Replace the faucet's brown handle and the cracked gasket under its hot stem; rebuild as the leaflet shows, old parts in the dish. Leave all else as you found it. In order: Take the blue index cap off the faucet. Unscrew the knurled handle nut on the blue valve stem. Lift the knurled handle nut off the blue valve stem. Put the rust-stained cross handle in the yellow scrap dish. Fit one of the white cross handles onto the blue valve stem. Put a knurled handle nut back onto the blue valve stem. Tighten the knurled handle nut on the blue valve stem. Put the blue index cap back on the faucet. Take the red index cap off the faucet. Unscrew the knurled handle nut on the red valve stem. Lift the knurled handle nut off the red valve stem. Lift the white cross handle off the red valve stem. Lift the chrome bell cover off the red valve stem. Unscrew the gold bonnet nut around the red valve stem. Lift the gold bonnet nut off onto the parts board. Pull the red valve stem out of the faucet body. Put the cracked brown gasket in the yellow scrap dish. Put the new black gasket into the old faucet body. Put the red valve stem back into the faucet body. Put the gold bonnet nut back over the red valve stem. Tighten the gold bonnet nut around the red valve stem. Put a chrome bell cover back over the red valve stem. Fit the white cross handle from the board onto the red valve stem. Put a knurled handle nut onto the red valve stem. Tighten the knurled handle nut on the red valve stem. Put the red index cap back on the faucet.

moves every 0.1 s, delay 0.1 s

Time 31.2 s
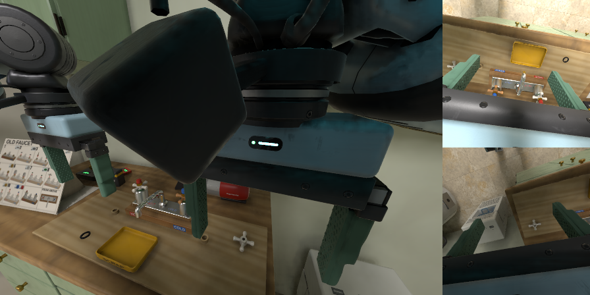C520 R512534278500600500406500534110e580513267 L441539311499600500406499535110e378505271 E520520

hold
B500501500
B500504500
B500507500
B499511501
B499515501
B499519501
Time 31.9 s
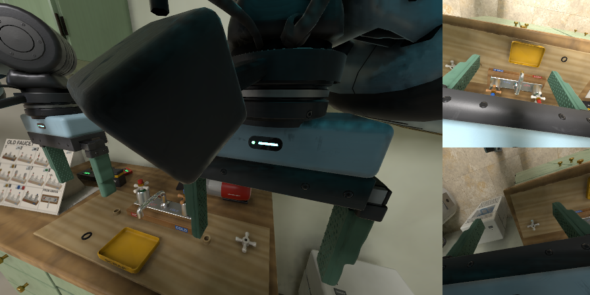C520 R512534278500600501406500534110e579513267 L441539311499600500406499535110e377505272 E520520

B500522501
B499525502
B499527502
B499529502
B499532501
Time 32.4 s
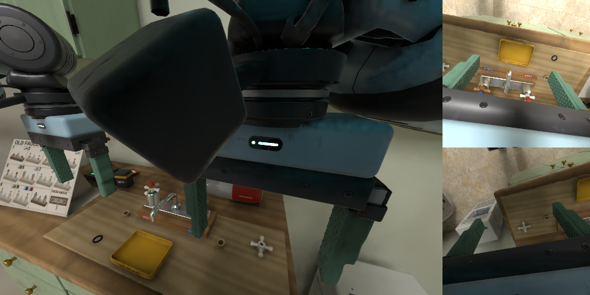C520 R512534278500600500406500535110e580513267 L441539311499600500406499535110e378505271 E520520

B499535502
B499536502
B498537502
B498538502
B498538502
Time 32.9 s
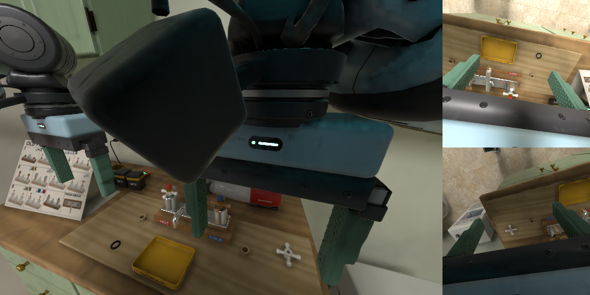C520 R512534278500600500406500535110e580513266 L441539311499600500406499535110e378505271 E520520

B499538502
B499539502
B499538502
B498537502
B498536502
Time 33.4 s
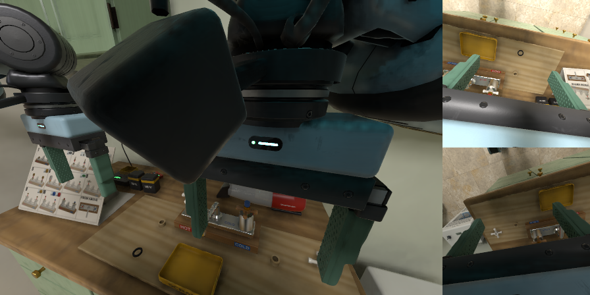C520 R512534278500600500406500535110e580513266 L441539311499600500406499535110e378505271 E520520

B499535502
B499533502
B499530502
B499528502
B499525502
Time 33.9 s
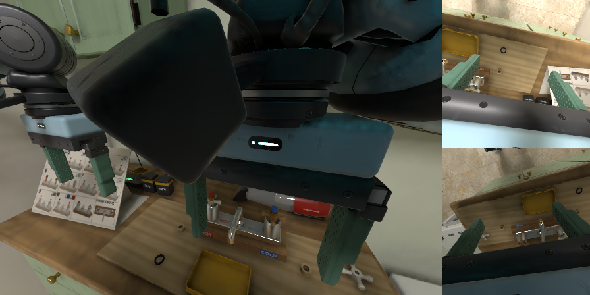C520 R512534278501600500406500535110e579513267 L441539311499600500406499535110e377505272 E520520

B499522501
B499519501
B499516501
B500512501
B500508500
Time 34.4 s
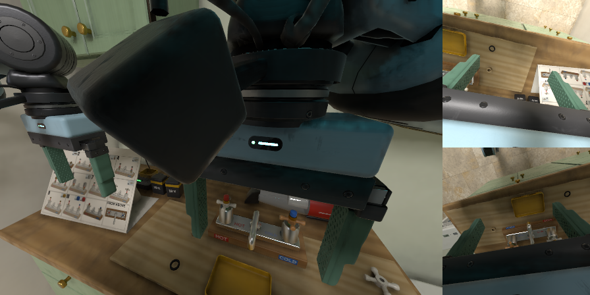C520 R512534278501600500406500535110e580513267 L441539311499600500406499535110e378505271 E520520

B500504500
hold
hold
hold
hold
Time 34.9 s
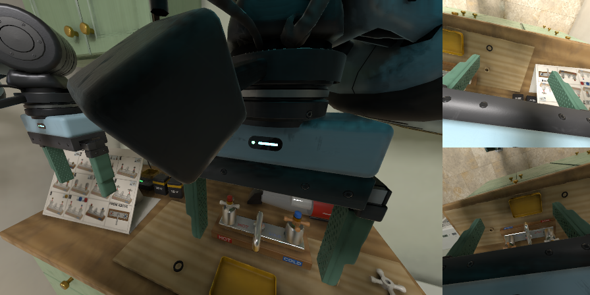C520 R512534278500600501406500535110e580513267 L441539311499600500406499535110e378505271 E520520

hold
E494506
E476523
E456543
E447551
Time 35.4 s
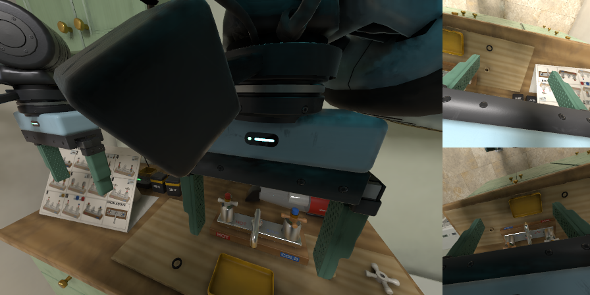C521 R511534278500600501406500533110e579513268 L440539310499600500406499533110e377505270 E519521

E459540
hold
hold
hold
hold
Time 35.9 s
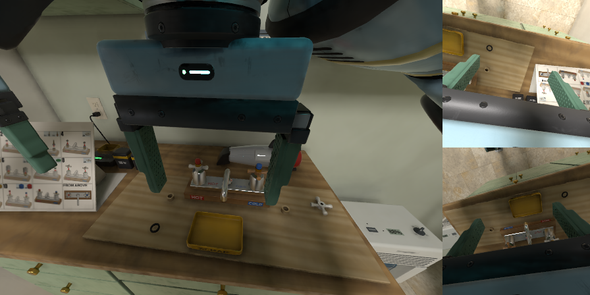C533 R501530280500600501401500513110e570509284 L425535297499600500401499513110e372501244 E507532

hold
hold
R507501513500500500460e510495496
R514502528500500500460e519490492
R521503540500500500460e522488490
R523504546e521488489
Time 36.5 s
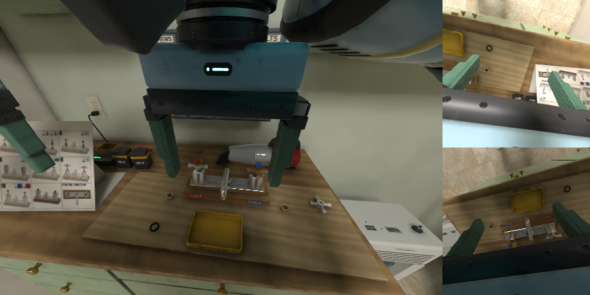C533 R505530288500600500401500513110e574506282 L425535296499600500401499513110e372501244 E507532

R525506549e518488488
R525508550501500500460e513494493
R525510549501500500460e508505501
R524512548501500500462e504512507
R524516548e502515509
